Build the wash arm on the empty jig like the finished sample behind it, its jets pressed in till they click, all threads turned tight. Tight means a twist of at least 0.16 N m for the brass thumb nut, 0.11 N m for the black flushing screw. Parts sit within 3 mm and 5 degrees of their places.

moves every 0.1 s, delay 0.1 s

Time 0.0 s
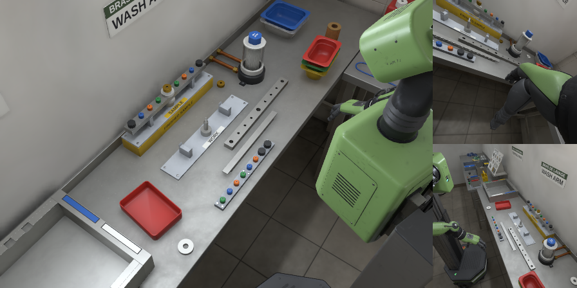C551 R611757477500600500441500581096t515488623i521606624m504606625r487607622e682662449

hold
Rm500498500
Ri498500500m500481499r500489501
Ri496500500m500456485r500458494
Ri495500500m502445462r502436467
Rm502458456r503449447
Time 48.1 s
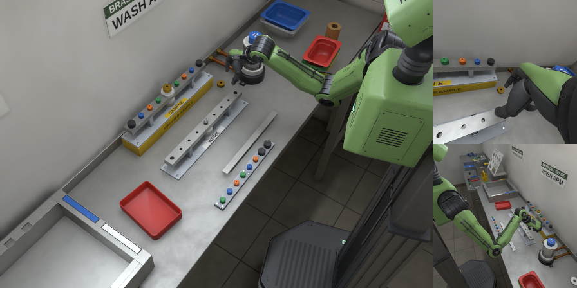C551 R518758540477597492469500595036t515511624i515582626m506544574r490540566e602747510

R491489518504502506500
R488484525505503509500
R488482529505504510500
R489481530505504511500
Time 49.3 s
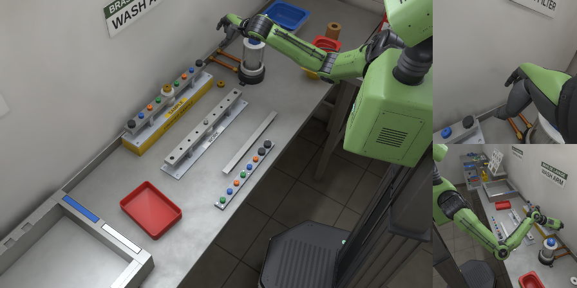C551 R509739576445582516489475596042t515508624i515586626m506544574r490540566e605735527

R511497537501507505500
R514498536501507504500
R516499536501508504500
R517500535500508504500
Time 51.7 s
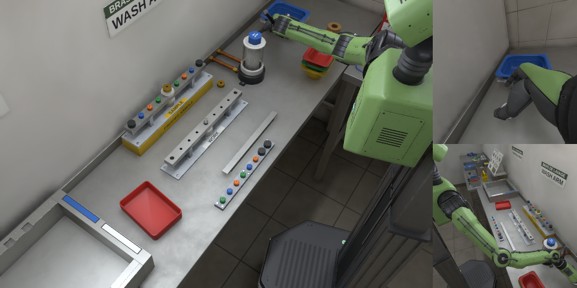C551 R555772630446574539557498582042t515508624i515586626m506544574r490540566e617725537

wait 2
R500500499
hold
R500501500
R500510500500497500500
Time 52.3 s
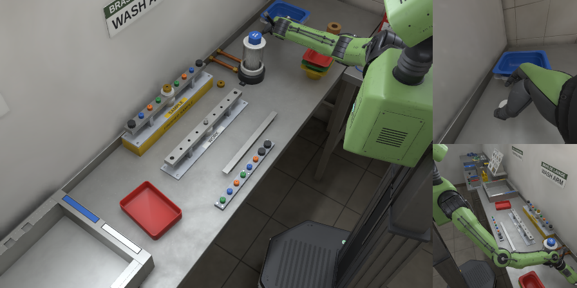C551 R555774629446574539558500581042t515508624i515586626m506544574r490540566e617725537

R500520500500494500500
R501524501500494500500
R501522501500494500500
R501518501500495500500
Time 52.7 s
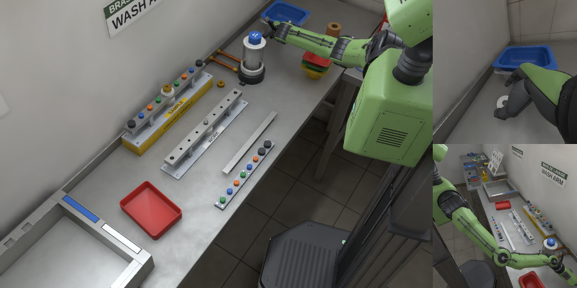C551 R556781629443574535553500585042t515508624i515586626m506544574r490540566e615727536

R501514500500496500500
R500510500500497500500
R500508500500498500500
R500505500500499500500
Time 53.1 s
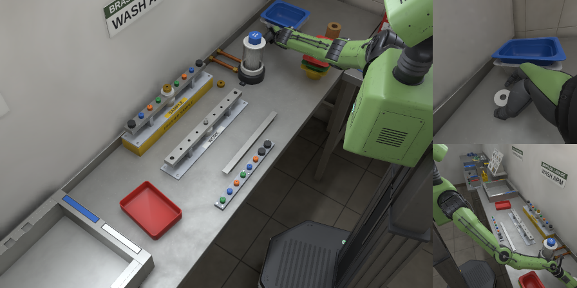C551 R556788629441574532547500588042t515508624i515586626m506544574r490540566e611728535

hold
hold
hold
Rt500506500i500497500
R500500501
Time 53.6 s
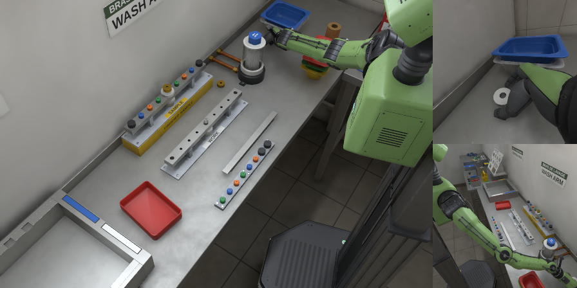C551 R556789629441574531546500589042t515508624i515586626m506544574r490540566e610728535

Ri500497500
Rt500504500i500496500
hold
Rt500503500i500496500
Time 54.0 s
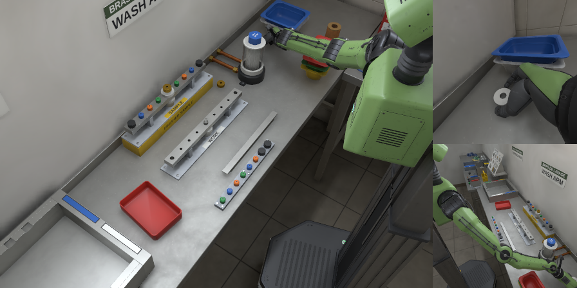C551 R555789630441574531546500589034t516514624i515582626m506544574r490540566e609727535

Rt500503500i500495500
Rt499503500i499495500
Rt499504500i499494500
R500499500i500494500
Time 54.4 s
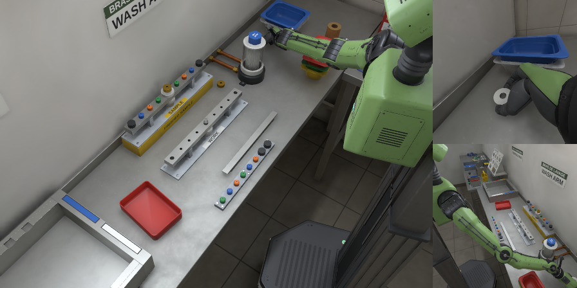C551 R556789630441574531546500589028t515517624i515577626m506544574r490540566e610727535

R500492500500502500500i500495499
R498482500501503500500t501511498i502488497m500500498r500500498
R492473503503501501500t502519496i502481495m500500497r500500497
R487468506504498501500t502522495i502480495m500500497
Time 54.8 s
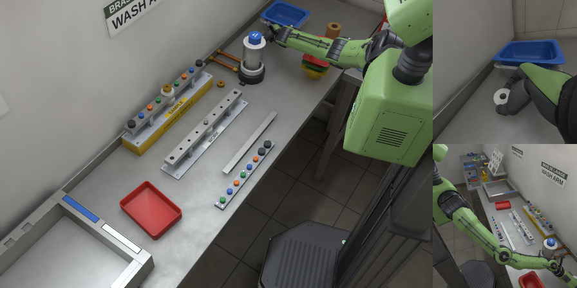C551 R555784630442574533549499587026t515517624i515574625m506544573r490540565e612727535

R484465507505497501500t502522495i502480495m500500497r500500497
R484465507505497501500m500500497r500500497
R486464506506497501500m500500497
R488464504505497501500m500500497r500501497
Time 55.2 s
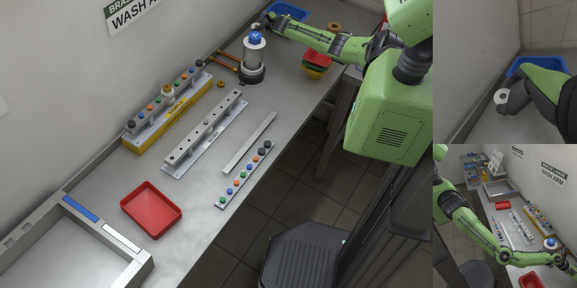C551 R549769633439571536545493589025t515518624i515574625m506544569r490540561e613724538

R488463502505498500500
R488463500505499499500m500500497r500501497
R486464495504499498500
R484467489503498498500m500500497r500501498
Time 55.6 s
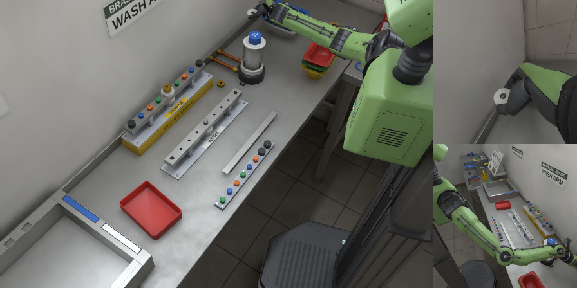C551 R543754634439568540543487589025t515518624i515574625m506544566r490541558e615721540

R481472482502497498500
R478480476501497498500
R476486473500495499500m500501499r500501499
R476490471500494499500
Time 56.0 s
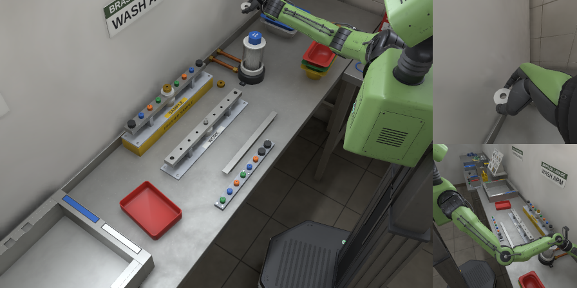C551 R535743626439569539539483591025t515518624i515574625m506544563r490542556e615720541

R477492470500494499500
R476492470500494500500
R476493469500493500500
R477494469500492500500
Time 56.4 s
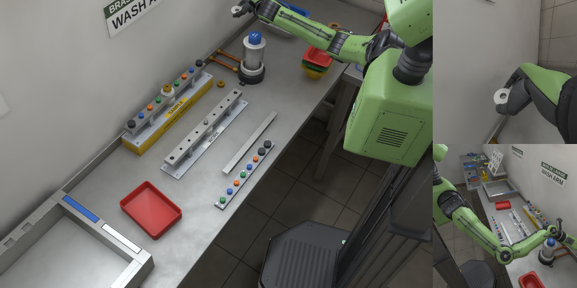C551 R525739613436570533530483594026t515518624i515574625m506545563r490543556e613723538

R477495469500492501500
R478495468500492501500
R478496467500492501500
R479497467500492501500
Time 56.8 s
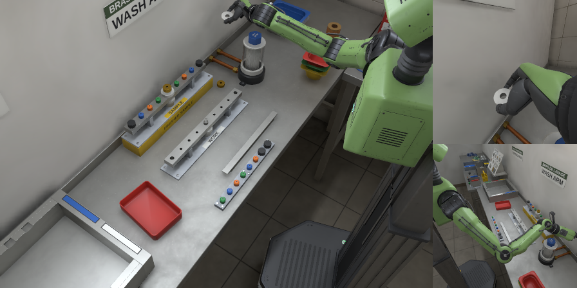C551 R515736599433569526519483597026t515518624i515574625m506545563r490543556e610727535

R480499466500492501500
R481501466499492501500
R482504465499492501500
R483506465499492501500
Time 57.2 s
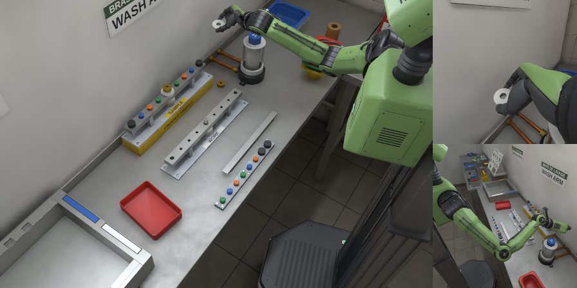C551 R507736584429568517508484598026t515518624i515574625m506545563r490543556e606732530

R486509465498492500500
R487511465498493500500
R489513464497493499500
R490515464497493498500
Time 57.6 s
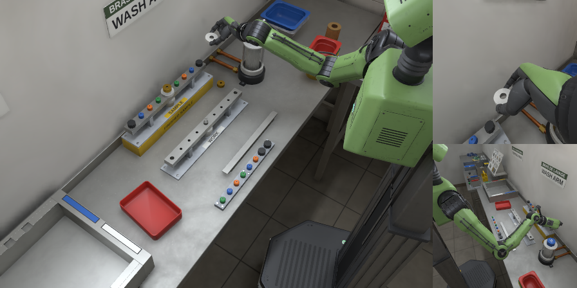C551 R501740569428569507496486599026t515518624i515574625m506545563r490543556e604737524

R492517465497493498500
R494517465497493498500
R495517465497494498500
R496517465497494497500
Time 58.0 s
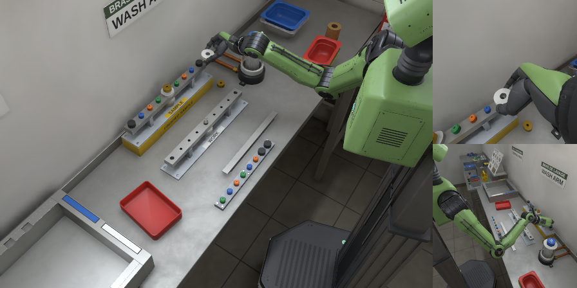C551 R498747554430571497486491599026t515518624i515574625m506545563r490543556e602743515

R497518465497493497500
R497517465498493497500
R498516464498492497500
R499514463498492498500t500521495
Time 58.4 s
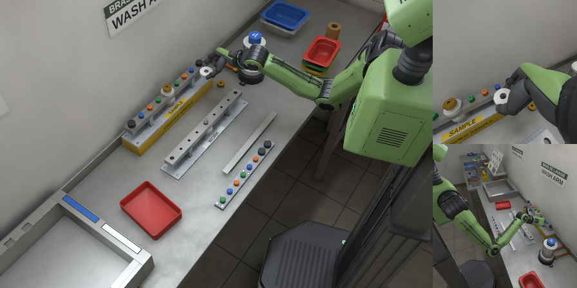C551 R497754539434574487476495597026t515518624i515574625m506545563r490543556e602748506

R499512462498492498500
R499511462498492499500
R499509462498492499500
R500508462499492499500
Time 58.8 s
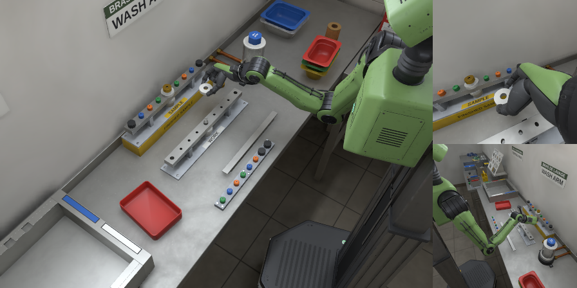C551 R497760523437575478465498594026t514518624i515574625m506545563r490543556e603753495

R500506462499492500500
R500506463499492500500
R501504467499493500500
R501504472499494500500
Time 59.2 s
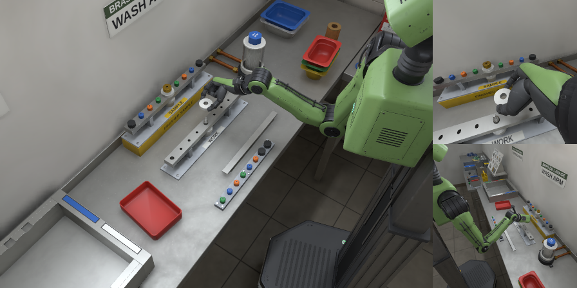C551 R497762507441575470454500589026t514518624i515574625m506545563r490543556e603756484

R501503478500495501500
R501501484500496501500
R501500491
Rt503521495
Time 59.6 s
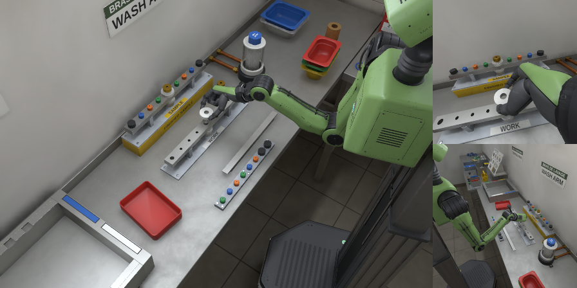C551 R498763499442574466449499586026t514518624i515574625m506545563r490543556e604757476

hold
hold
hold
R499504500
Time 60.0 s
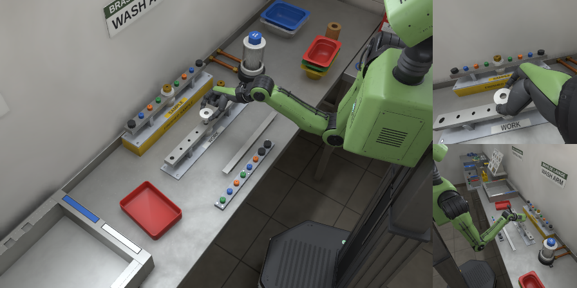C551 R498763498442574466449500586026t515518624i515574625m506545563r490543556e604757475

R499508500
R499511501
R499512501
R500513501
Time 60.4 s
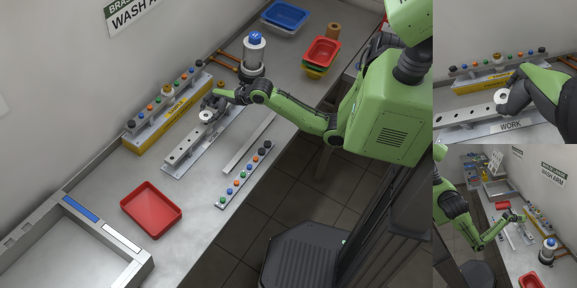C551 R497767499442574466449500586026t515518624i515574625m506545563r490543556e605757475

R500512500
R500510500
R500509500
R501507500
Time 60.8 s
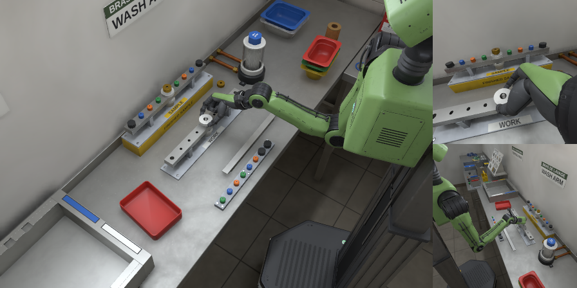C551 R497772499442574466449500586026t515518624i515574625m506545563r490543556e606757474

R501506500
hold
hold
hold
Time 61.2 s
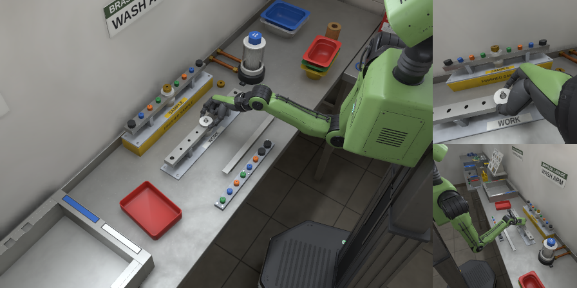C551 R497774499442574466449500586026t515518624i515574625m506545563r490543556e607757474

R499500500t500511498i501490498
Rt501500500i500499500
Rt500499500i500501500
R500498500t500497500i500502500
R500491500t500497500i500503500
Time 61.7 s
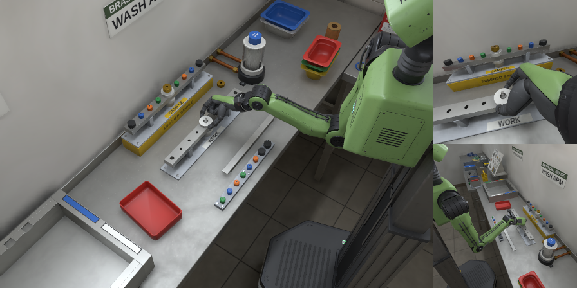C551 R497774499442574466449500586028t515517624i514575625m506545563r490543556e607757474

R501483503500500499500t500493500i500508500m500499503r500499502
R503481515502501495500t500492500i501509500m500499506r500498506
R505482528505502491500m500500507r500498508
R507487540507503488500m500500506r500498506
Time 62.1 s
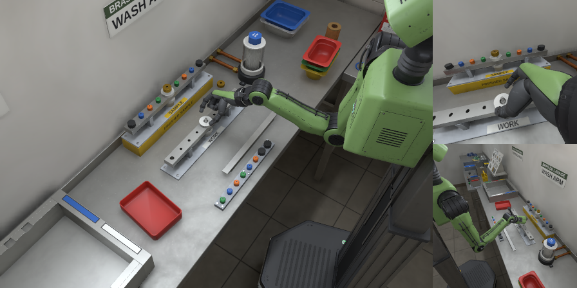C551 R498768501444576467449500586038t515510624i514583625m506544566r490542558e605757477

R508493547508504486500m500500505r500499504
R509497550508504485500i500501500m500500504r500500503
R509499551508503484500m500500503r500500502
R509501551508503484500
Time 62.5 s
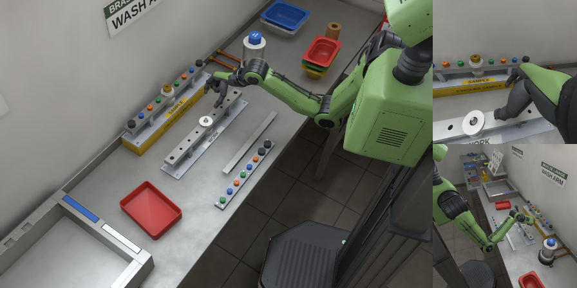C551 R502765521459589479454500589042t515507624i515586625m506544573r490540565e599753493

R509502551508502484500
R509504550508500485500
R508506547508498486500
R507509541507497488500
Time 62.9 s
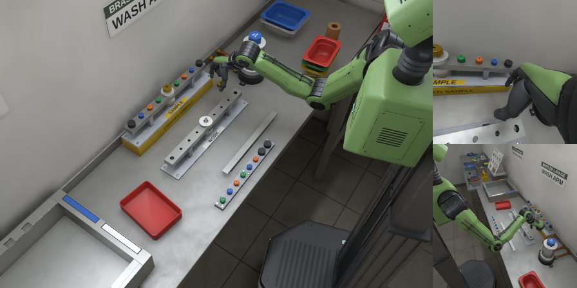C551 R506766543481598490456501590043t515507624i515586625m506544574r490540566e594746506

R507511534506496490500
R506514526505496492500
R504515520504496495500
R502514512502497497500
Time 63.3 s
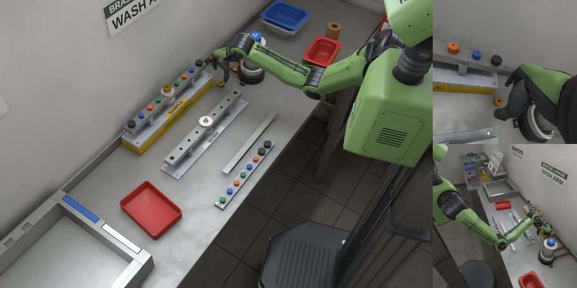C551 R509772558497600498451501587043t515507624i515586625m506544574r490540566e591741513

R502512506501498498500
R501507502
hold
hold
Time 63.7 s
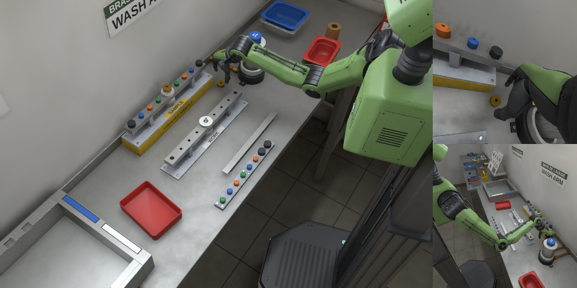C551 R510777561501600500448501585043t515507624i515586625m506544574r490540566e591741513

R500503500500499500500t500505500i500495500
R500507500t500506500i500494500
R500509500500499501500i500494500
R500509500t500504500i500496500
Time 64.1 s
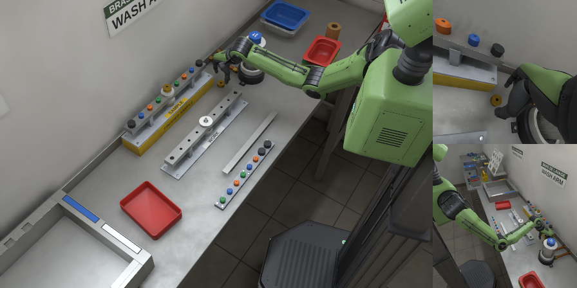C551 R510779561501600500447501585036t515511624i515581625m506544574r490540566e591741513

R500509500500499500500t500501500
R500509500t500508500i500491500m500500498r500500499
R500509500500499500500t500501500i500498500m499500500r500500501
R500508499t501509499i501491499m500500498r500500499
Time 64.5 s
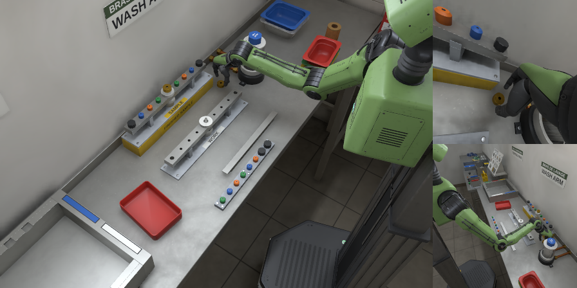C551 R510783562500600500446500584028t515516624i515575625m506544573r490540566e592742513

R500508499500499500500t500498500i500504500m500500501r500500501
R500509500500498500500
R500509500
R500508500500499500500
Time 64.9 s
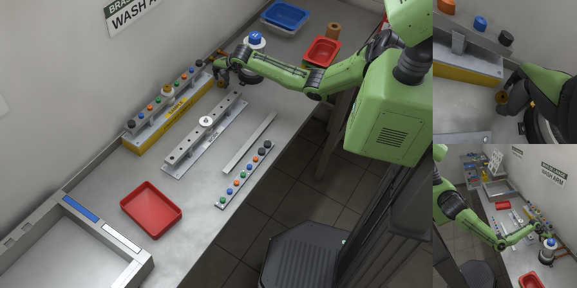C551 R510786561500600500445500583029t515516624i515577625m506544574r490540566e592742512

hold
R500501500
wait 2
Rt500505500i500495500
hold
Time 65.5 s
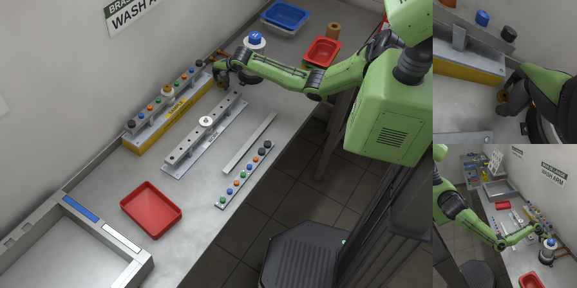C551 R510788561500600500444500583030t515516624i515578625m506544574r490540566e592742511

Rt500505500
Rt500504500i500496500
Rt500503500i500496500
Rt500503500i500496500
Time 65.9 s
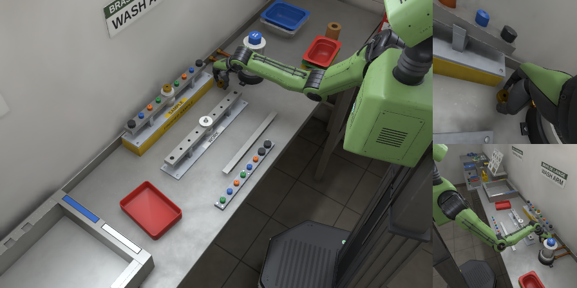C551 R510788561500600500444500583021t515521624i515572625m506544574r490540566e592742511

Rt500503500i500496500
Rt500503500i500496500
Rt500503500i499500500
Rt500499500i499500500
Rt500504499i500494499m500500499r500500499
Rt500510498i501488498m500500497r500500497
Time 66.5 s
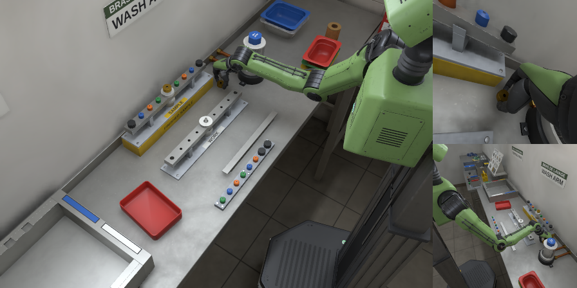C551 R510788561500600500444500583018t515524624i515570625m506544574r490540566e592742511

Rt501514497i502485496
Rm500500497r500500497
R500496500t501515496i502486496m500500497r500500497
R500489500500501500500m500500497r500500497
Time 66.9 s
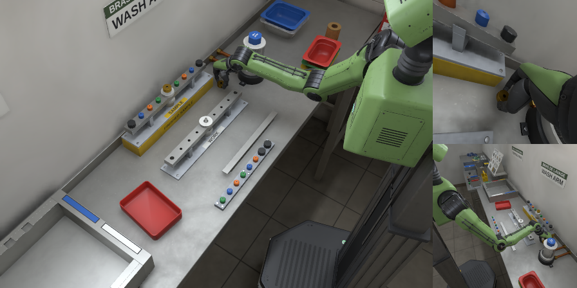C551 R510788561500600500444500583015t515525624i515566625m506544570r490540563e592742512

R500479500500503500500i502487497m500500497r500500497
R500470500500504500500m500500497r500501497
R499464500500504500500
R498461501500504500500t502514497i502486496m500500497r500501497
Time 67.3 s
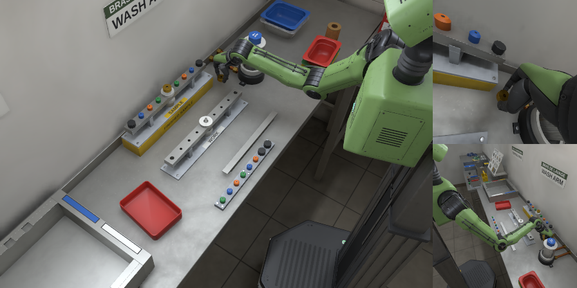C551 R510778562500600500448500585014t515526624i515567626m506544567r490541559e592741513

R497462503500504500500
R497466504500503500500
R497471504500502500500m500501498r500501499
R497476503500502500500
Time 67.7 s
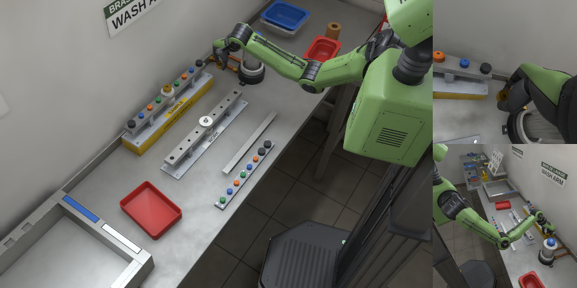C551 R509763563500600500452500588014t515526624i515567625m506544564r490541557e588737516

R498480503
R498484502
R499490501
hold
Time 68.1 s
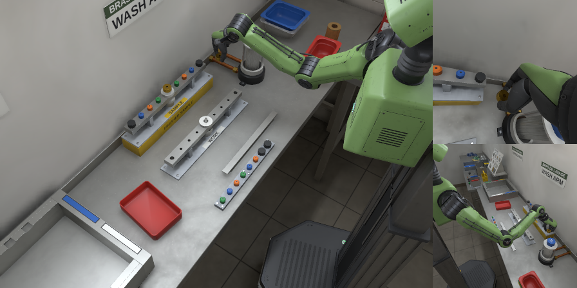C551 R508755564500600500454500589015t515526624i515567625m506545563r490542556e585734518

R500498500
R500499500500500500500
hold
B498500504
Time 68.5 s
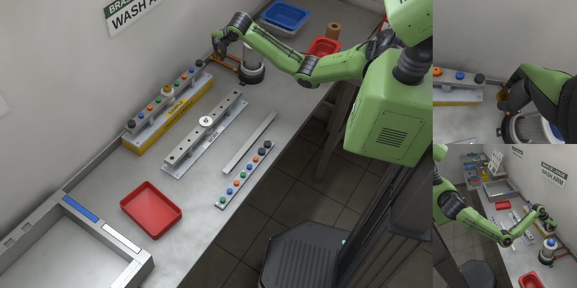C551 R508754564500600500454500589015t515526624i515567625m506545563r490542556e584734518

B490500515
B479499531
R501498498 B469499546
R502497497 B462498557
